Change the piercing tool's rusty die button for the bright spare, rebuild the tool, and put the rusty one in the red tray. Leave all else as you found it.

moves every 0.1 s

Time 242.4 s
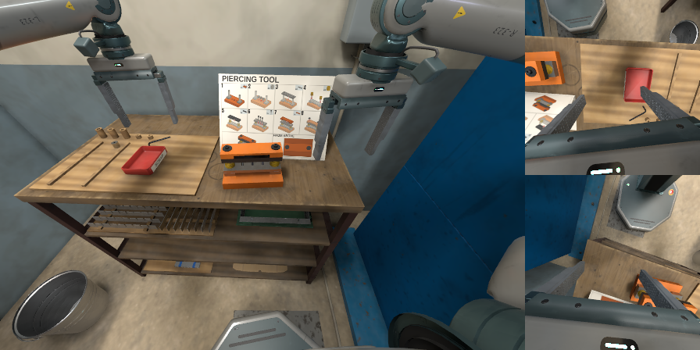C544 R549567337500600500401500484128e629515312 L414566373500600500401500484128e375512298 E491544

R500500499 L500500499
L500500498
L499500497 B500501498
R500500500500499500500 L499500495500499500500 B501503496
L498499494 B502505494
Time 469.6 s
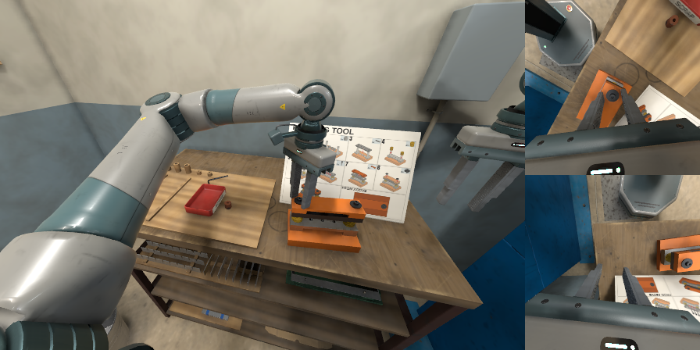C533 R614573326500600500405500532042e650527253 L525585343500600500451500587040e443530356 E522533

L500497499500453500500
R501500498500487500500 L501498499500434500500e498484495
L501498499500424500500
L500499499500420500500
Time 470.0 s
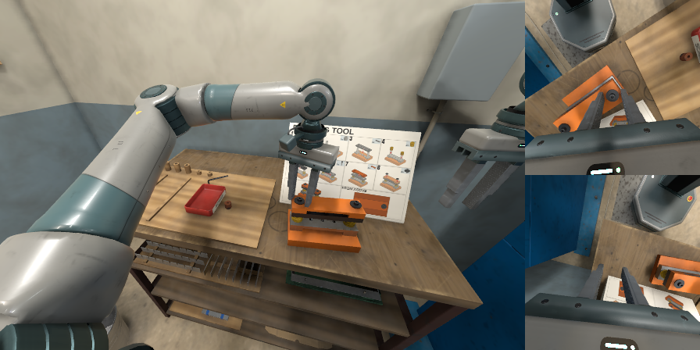C533 R614573326500600500400500508042e651528253 L525585343500600500412500548040e442525354 E522533

L500499499500418500500e498480493
L500499499500416500500
L501499498500415500500
L501499498500415500500e499477491
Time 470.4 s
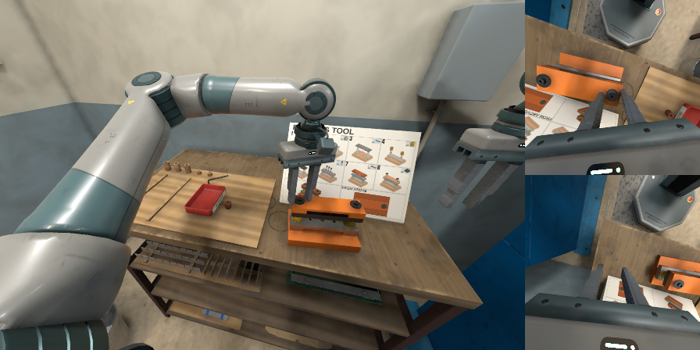C533 R614573326500600500400500508042e651528253 L525585343500600500407500463040e441519352 E522533

L501499498500415500500
L500499499500415500500
L500499499500415500500e500476489
L500499499501415500500
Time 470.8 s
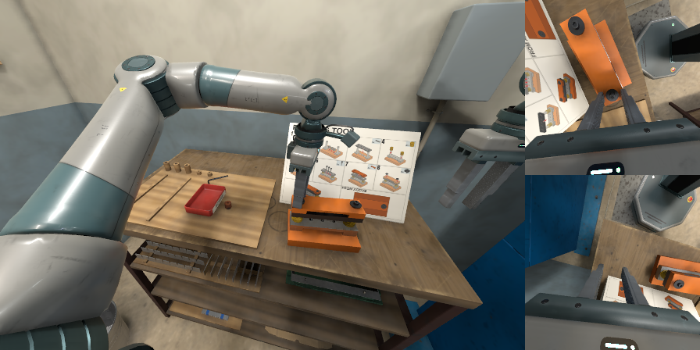C533 R614573326500600500400500508042e651529253 L525585343500600500470499405040e441512349 E522533

L501499499501416500500
L501499498501416500500e504474486
L501499499500416500500
L500499499500415500500e505471483
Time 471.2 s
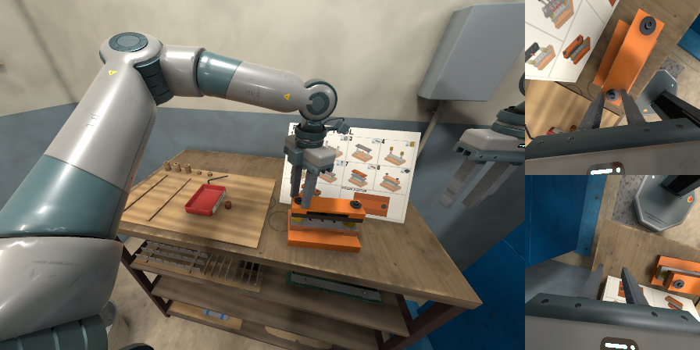C533 R614573326500600500400500508042e651529253 L525585343500600500555500416040e442504345 E522533

L500499499500415500500
L500499499501415500500
L501499498501415500500
L501499499501415500500e512469477
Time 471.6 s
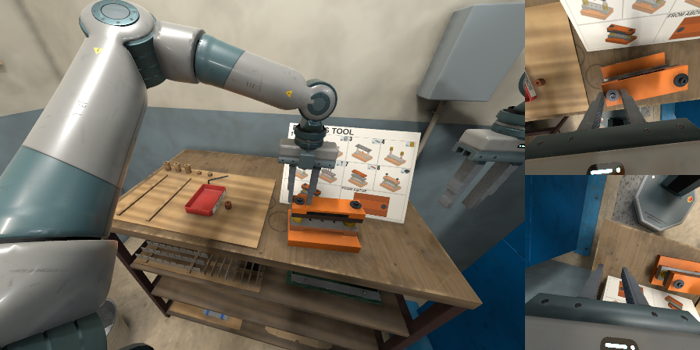C533 R614573326500600500400500508042e651529253 L525585343500600500598500480040e444495339 E522533

L500499499500415500500
L500499499500415500500
L500499499500417500500
L500499499500435500500
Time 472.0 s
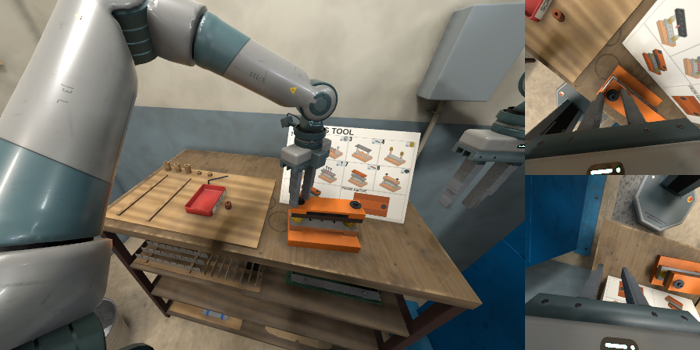C533 R614573326500600500400500508042e651529253 L525585343500600500570500572040e448485331 E522533

L500499499500460500460
L500499499500481500500
R500499499 L500500499
hold
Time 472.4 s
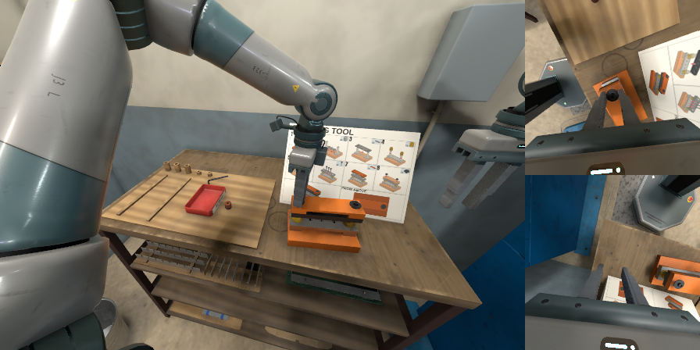C533 R614573326500600500400500508042e651529253 L525585343501600500541500591029e449481328 E522533

L500500499500501501500
L500500498500520501500e500508507
L500500498500545501500
L500500498500566500500
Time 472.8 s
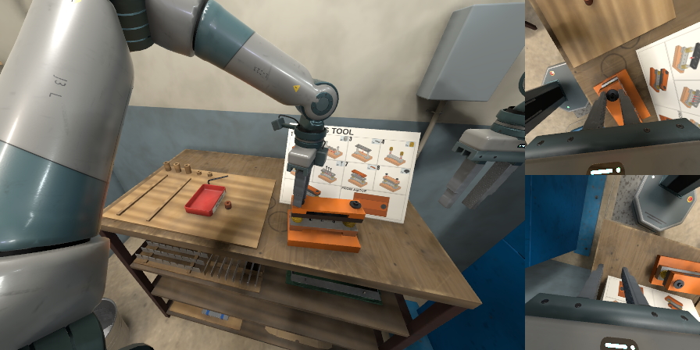C533 R614573326500600500400500508042e651529253 L525585343500600500548500588029e449483329 E522533

L500500498500578500500
L500500498499582500500
L500500498499584500500e488535528
L500500498499585500500
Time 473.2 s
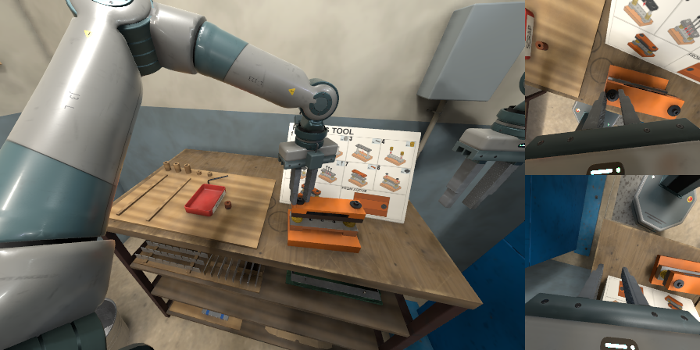C533 R614573326500600500400500508042e651528253 L525585343500600501599500517029e445492337 E522533

L500500498499585500500
L500500498499585500500e493533522
L500500498499585500500
L500500498499585500500
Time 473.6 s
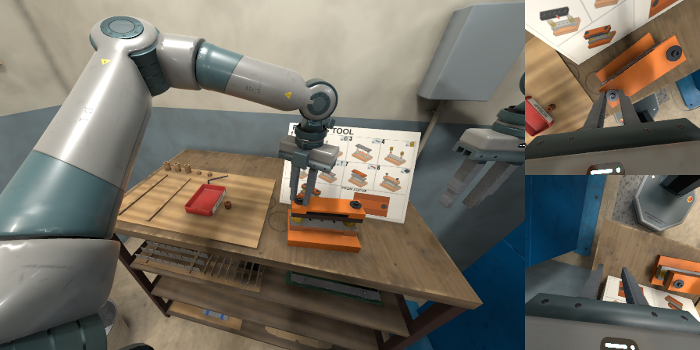C533 R614573326500600500400500508042e651528253 L525585343500600500582501443029e442501343 E522533

L500500498499585500500e497531517
L500500498499585500500
L500500498499585500500
L500500498499585500500e499528514
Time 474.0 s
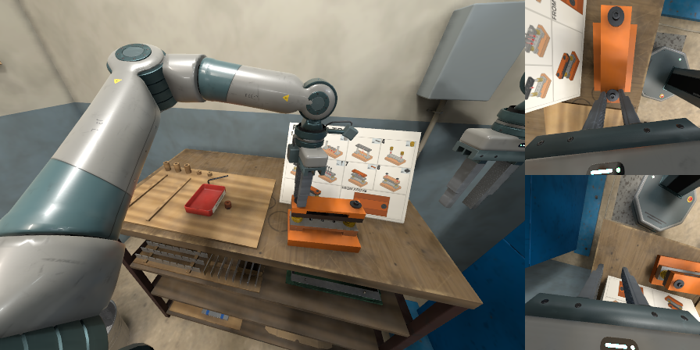C533 R614572326500600500400500508042e650528253 L525585343500600500496500400029e441510348 E522533

L500500498499585500500
L500500498500585500500
L500500498500585500500e501526511
L500500498500585500500
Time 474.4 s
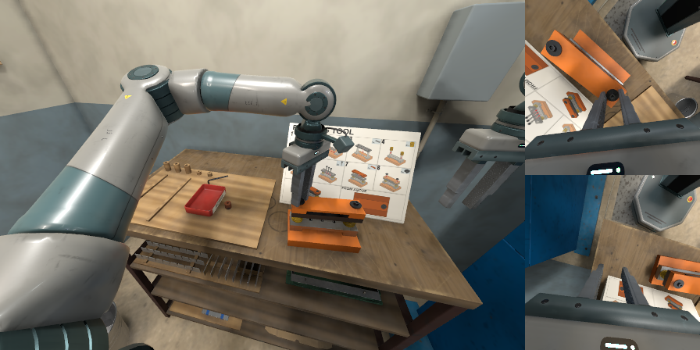C533 R614573326500600500400500508042e651528253 L525585343500600500420500441029e441518351 E522533

L500500498499585500500e503522508
L500500498499584500500
L500500498500583500500
L500500499500582500500
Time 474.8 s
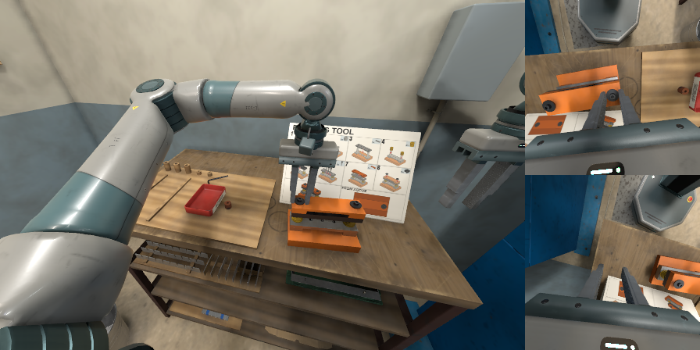C533 R614573326500600500400500508042e651528253 L525585343500600500403500525029e442524354 E522533

L500500499500581500500e505520506
L500500499500566500500
L500500499500543500500
hold
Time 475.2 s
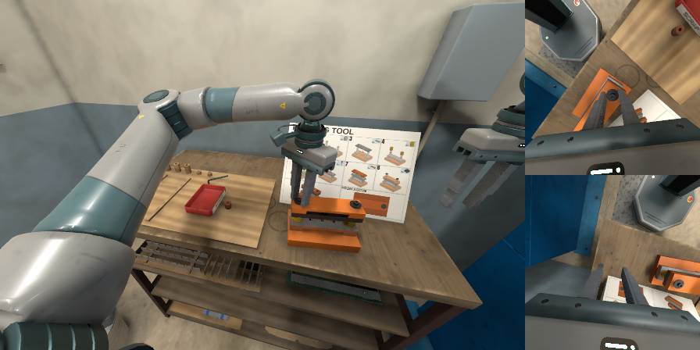C533 R614573326500600500400500508042e651528253 L525585343500600500444500583029e442529355 E522533

hold
hold
hold
L500500499500500500511
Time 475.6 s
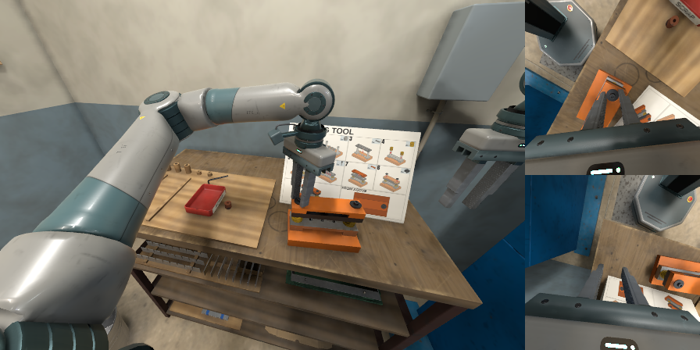C533 R614573326500600500400500508042e651528253 L525585343500600500450500587029e443529356 E522533

hold
hold
hold
hold
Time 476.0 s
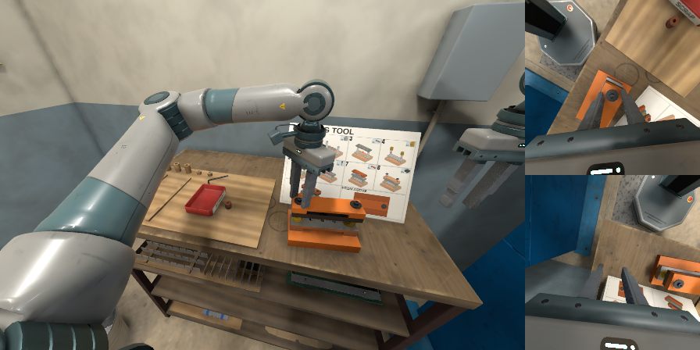C533 R614573326500600500400500508042e651528253 L525585343500600500450500587040e442530356 E522533

L501499498500486500500
L501498498500463500500
L501498498500441501500e499486496
L501498498500428501500
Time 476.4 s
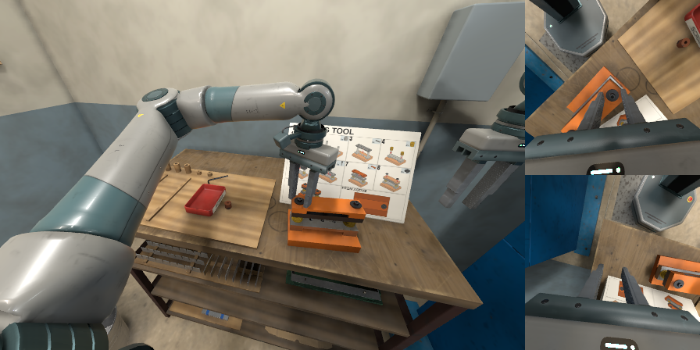C533 R614573326500600500400500508042e651528253 L525585343500600500428500570040e442528355 E522533

L500498498500422500500
L500498499500418500500e497480493
L500499499501416500500
L500499499500415500500
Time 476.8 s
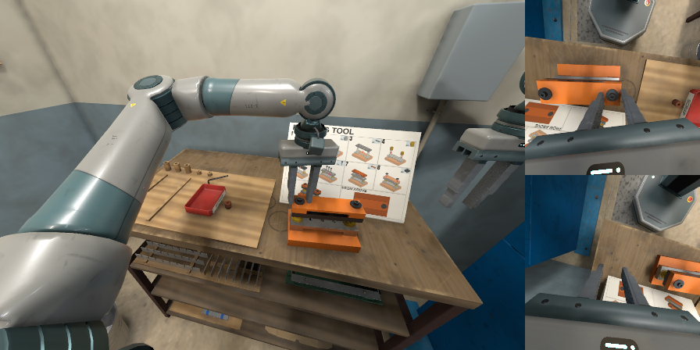C533 R614572326500600500400500508042e651528253 L525585343500600500402500482040e442521353 E522533

L501499499500415500500e499478492
L501499499500416500500
L501499499500416500500
L500499499501415500500e501476489
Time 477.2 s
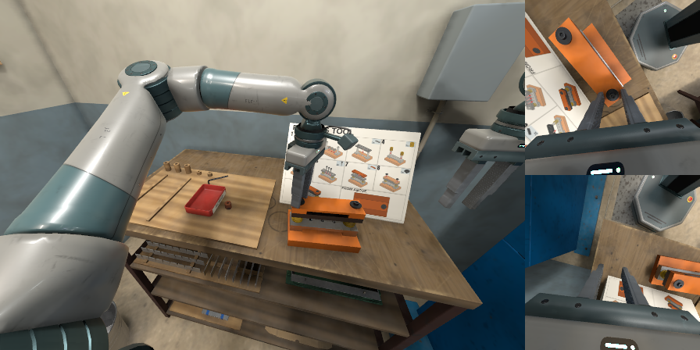C533 R614573326500600500400500508042e651529253 L525585343500600500451500413040e441515350 E522533

L500499498501415500500
L500499498501415500500e502474487
L501499498500415500500
L501499499500415500500e504473485
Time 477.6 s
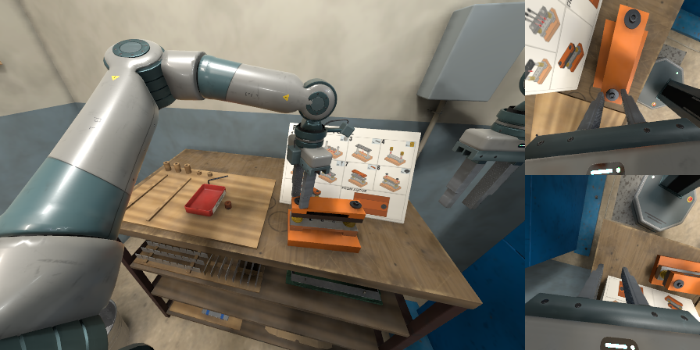C533 R614573326500600500400500508042e651529253 L525585343500600500538500407040e442507347 E522533

L501499499500415500500
L500499499501415500500
L500499499501415500500e507471481
L500499499501416500500
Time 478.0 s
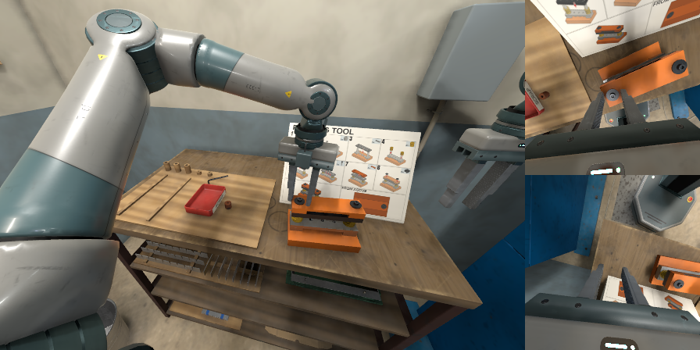C533 R614573326500600500400500508042e651528253 L525585343500600500596500471040e443498341 E522533

L501499499500416500500
L501499499500415500500e513469476
L501499499500415500500
L500499499501415500500
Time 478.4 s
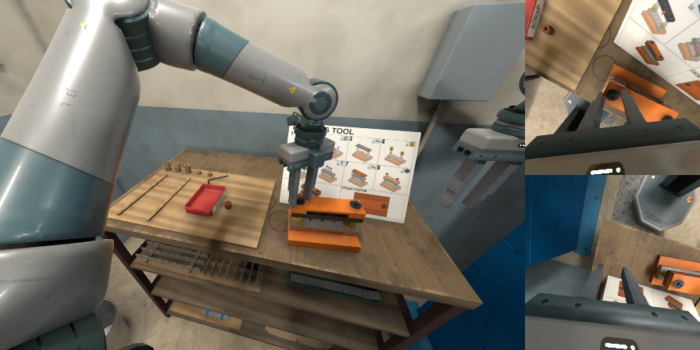C533 R614573326500600500400500508042e651528253 L525585343500600499583500556040e446489334 E522533

L500500499501426500500
L500500499501450500500
L500500499500473500461
hold
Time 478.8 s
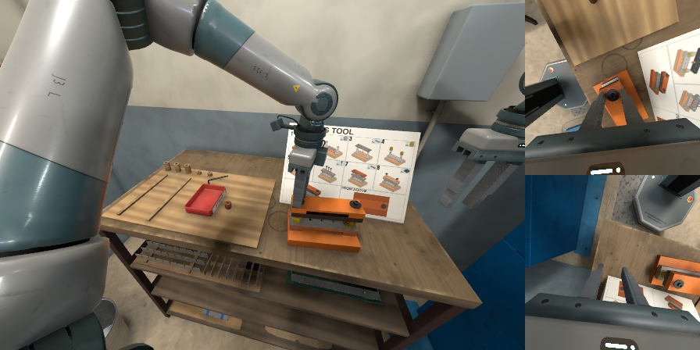C533 R614573326500600500400500508042e650528253 L525585343500600500543500590036e450481328 E522533

hold
hold
L500499499500511501500
L500499498500534501500
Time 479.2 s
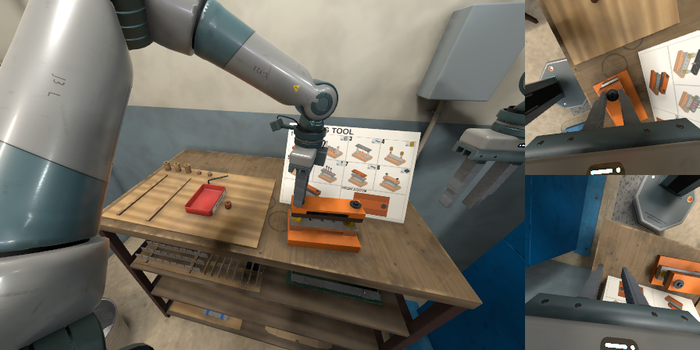C533 R614573326500600500400500508042e650528253 L525585343500600500545500590029e450481328 E522533

L500499498500557500500
L500499498500573500500
L500499498499580500500e486533529
L500499498499582500500
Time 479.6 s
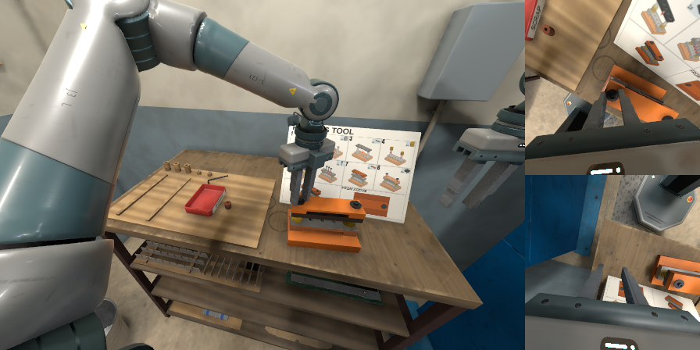C533 R614573326500600500400500508042e651528253 L525585343500600500593500537029e446489334 E522533

L500499498499583500500
L500499498499583500500e491533524
L500499498499583500500
L500499498499583500500
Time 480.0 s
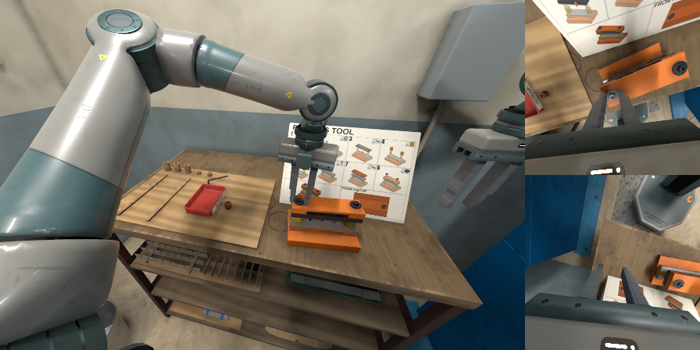C533 R614573326500600500400500508042e651528253 L525585343499600500588501452029e443498341 E522533

L500500498499584500500e495531518
L500500498499584500500
L500500498499584500500
L500500498499583500500e498529515
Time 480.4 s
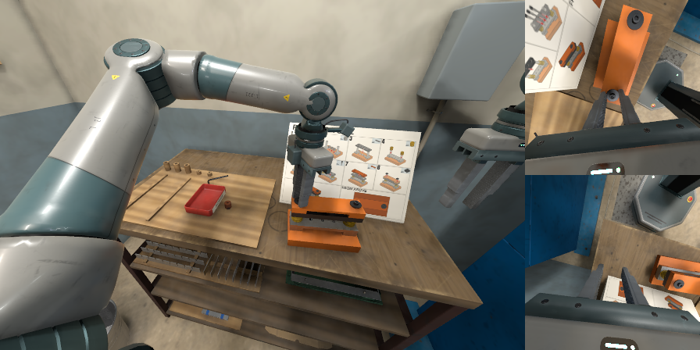C533 R614572326500600500400500508042e650528253 L525585343499600500519501402029e442507346 E522533

L500500498499583500500
L500500498499583500500
L500500498499584500500e500526512
L500500499499584500500
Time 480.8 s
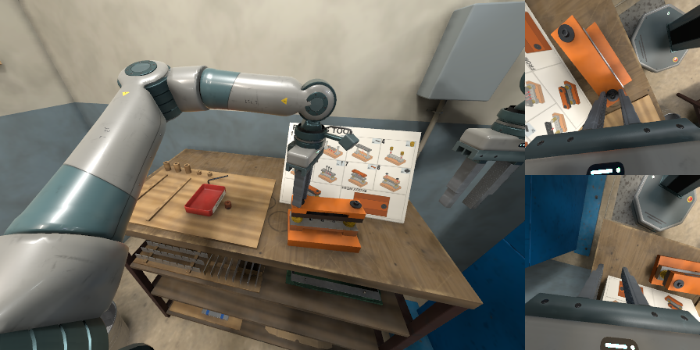C533 R614573326500600500400500508042e651528253 L525585343500600500437500422029e441515350 E522533

L500500499499584500500
L500500499500583500500e502524509
L500500499500583500500
L500500498500584500500
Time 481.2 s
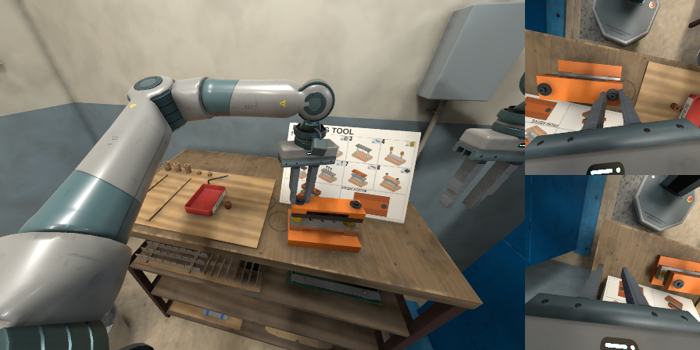C533 R614573326500600500400500508042e651528253 L525585343500600500400500498029e441522353 E522533

L500500498500574501500e504518506
L500500498500551501500
hold
hold
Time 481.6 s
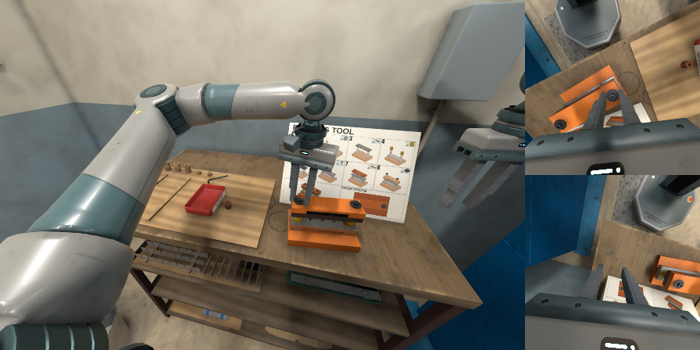C533 R614572326500600500400500508042e651528253 L525585343500600500413500549029e442526354 E522533

hold
hold
hold
L500500499500515500500
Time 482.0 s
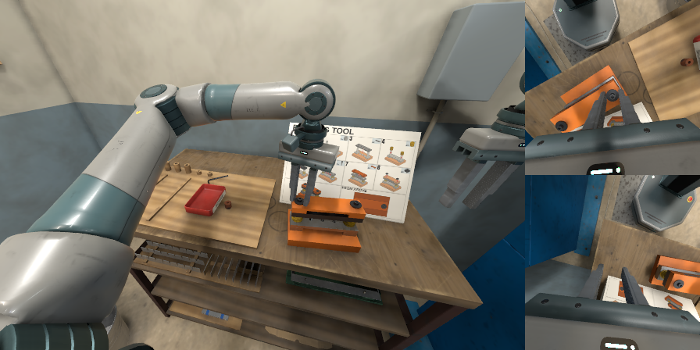C533 R614572326500600500400500508042e651528253 L525585343500600500414500551029e442526355 E522533

L500500499500529500500
L500500499500542500500
L500499499500545500500
L500499499500535500500
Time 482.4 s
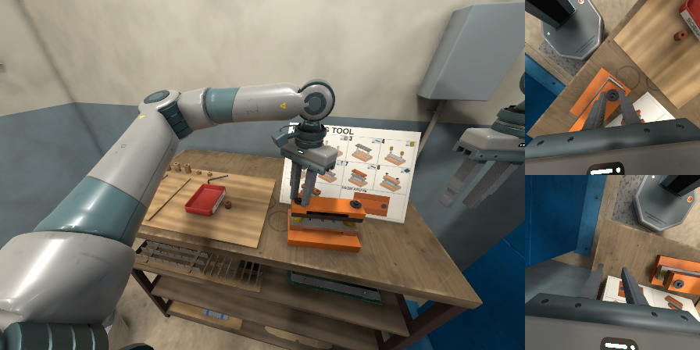C533 R614572326500600500400500508042e650528253 L525585343500600499440500580029e443529355 E522533

hold
hold
hold
hold
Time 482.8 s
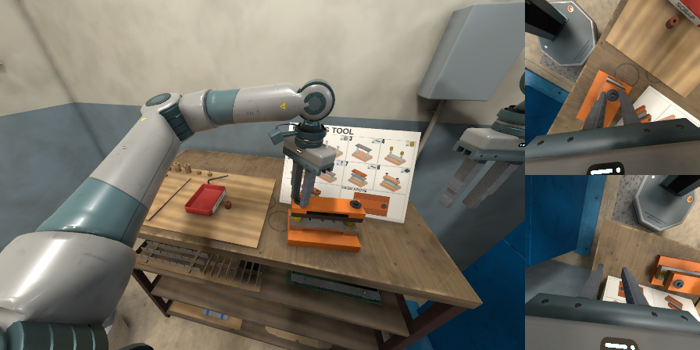C533 R614572326500600500400500508042e650528253 L525585343500600499450500587029e443531356 E522533

hold
L500499499501500500510
L500499499501500500507
hold
hold
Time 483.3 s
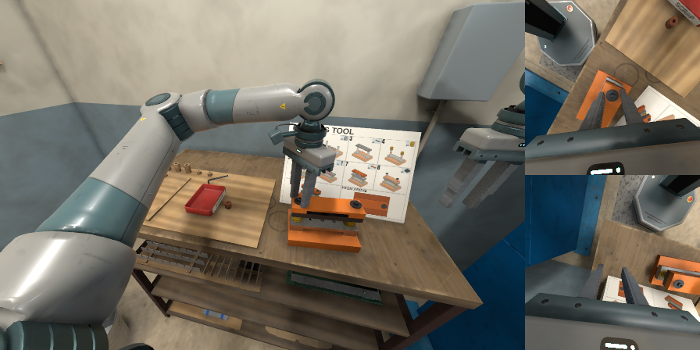C533 R614572326500600500400500508042e651528253 L525585343500600500450500587036e443530356 E522533

L501499498500498500500
L501498498500485500500e499495499
L501497498500469500500
L501496499500456500500
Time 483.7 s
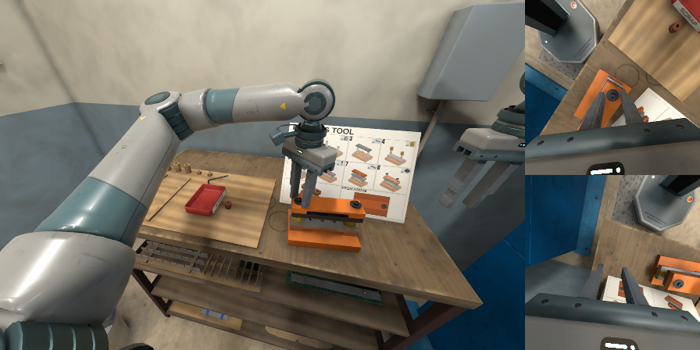C533 R614573326500600500400500508042e651528253 L525585343500600500441500581036e443529355 E522533

L500496499500452500500e498487496
L501497499500463500500
L500498498500478500481
hold
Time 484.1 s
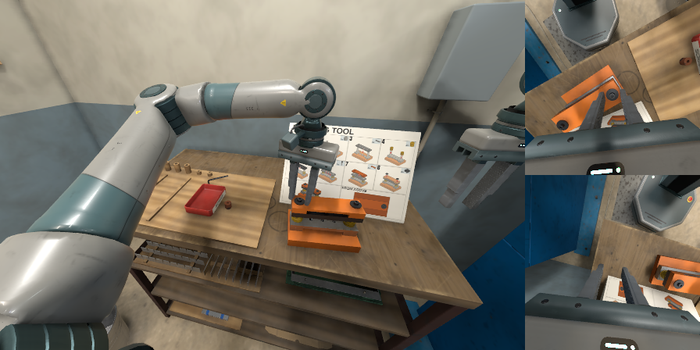C533 R614573326500600500400500508042e651528253 L525584343500600500414500551036e442526354 E522533

hold
L501499499
hold
L501501499
L501502499
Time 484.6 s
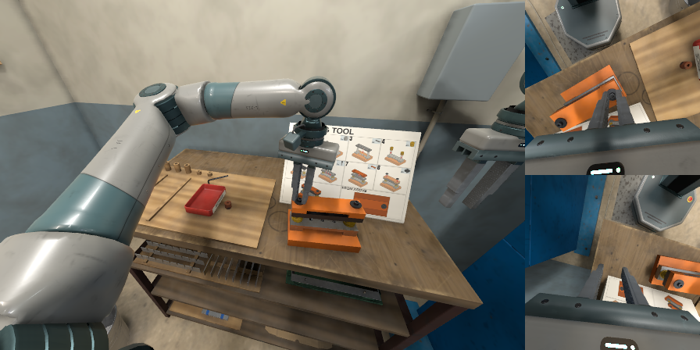C533 R614572326500600500400500508042e651528253 L525584343500600500412500547017e442525354 E522533

hold
L500501499500500500483
hold
hold
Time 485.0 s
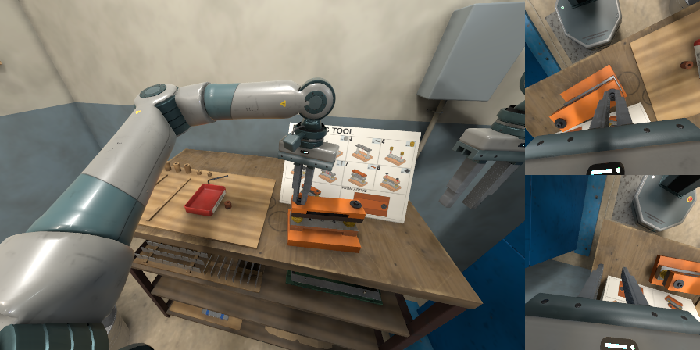C533 R614572326500600500400500508042e651528253 L525584343500600500412500547012e442526354 E522533

hold
L500500498
L500503498
L500506498
L500510498
L500514498
L500518498
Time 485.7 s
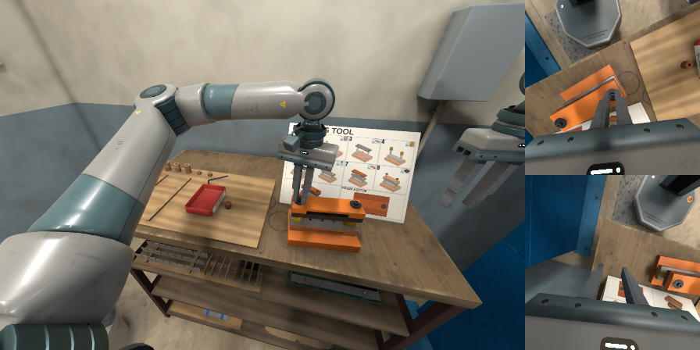C533 R614572326500600500400500508042e651529253 L525585343500600500412500547012e442526355 E522533

L500521498500501501500
L500522498499508501500
L500522498499516501500
L500522499499522501500
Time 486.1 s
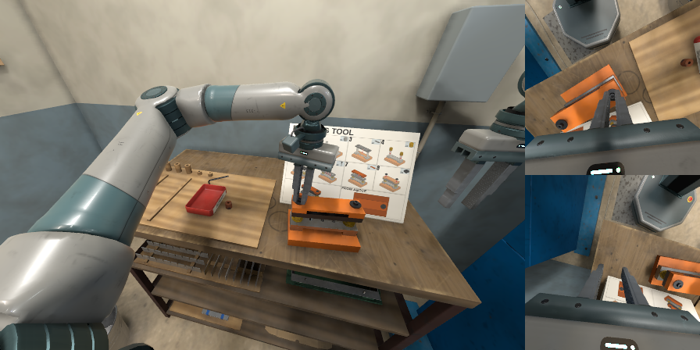C533 R614573327500600500400500508042e651529254 L526585344501600501413500549012e442527356 E522533

L500522499499526501500
L500522499499527501500e501515504
R501501500 L501501500500495500500e500499500
hold
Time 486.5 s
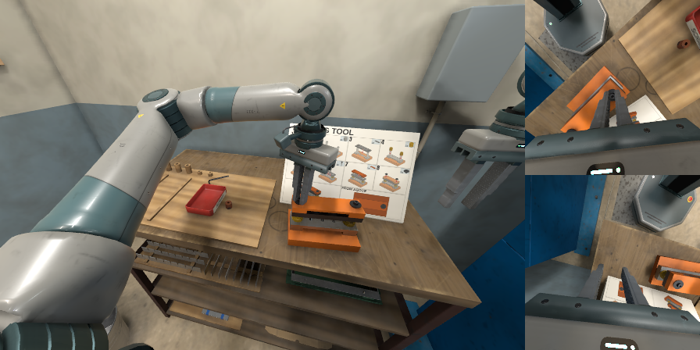C533 R614573327500600500400500508042e651529254 L526585344501600501427500568012e443528356 E522533

hold
R501499499 L501501500
hold
L501500500
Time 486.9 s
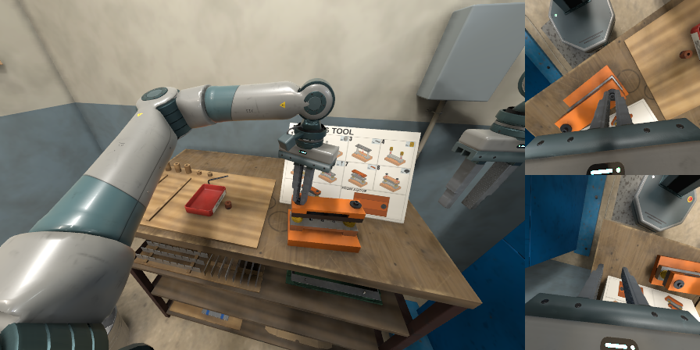C533 R614573327500600500400500508042e651529253 L525585343500600500419500558012e442527355 E522533

L501501499
L501505499
L501510499
L501515499
L501519499500502500500
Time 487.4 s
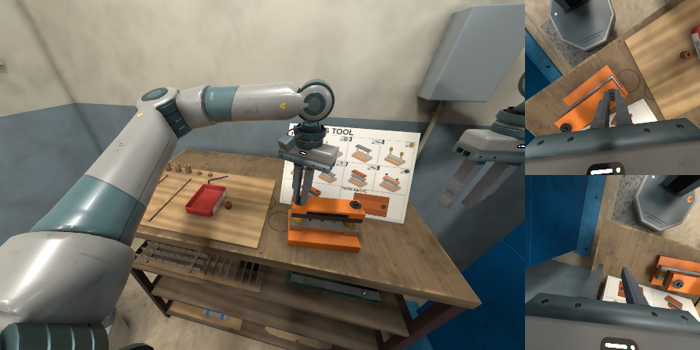C533 R614573327500600500400500508042e651529254 L526585343501600501418500558012e442528356 E522533

L501520500500510501500
L501520500500520501500
L501520500500528501500
L501520500500532501500
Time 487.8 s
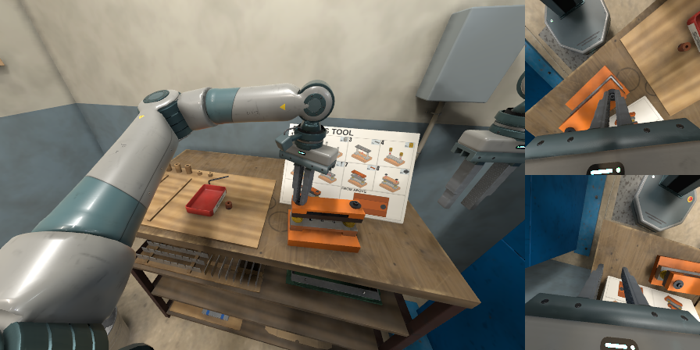C533 R614573327500600500400500508042e651529254 L526585344501600501427500569012e443529357 E522533

L501520500500534500500
L501520500500532500500
L501520500500524500500e499514503
L501519499
